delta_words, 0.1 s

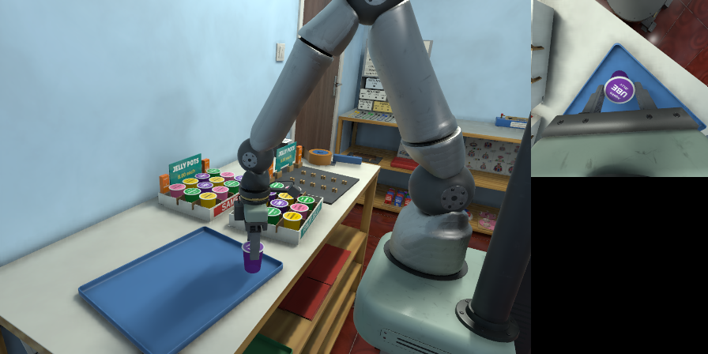R -12 436 691, 0 100 0, 13 0 -99, 54. Base. Camera 1262, 1 35 94, 100 -4 0

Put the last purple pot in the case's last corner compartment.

R right 0 close 20 B500500500
